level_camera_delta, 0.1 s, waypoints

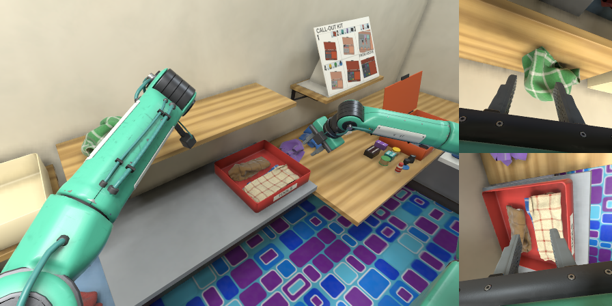R 294 556 750, -30 86 41, 52 51 -69, 40. L -222 342 545, -54 67 50, -68 1 -74, 52. Base. Camera 1605, 0 61 79, 100 1 0

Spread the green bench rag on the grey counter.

R499500500499500499500 L485523515500500500500 B500500500
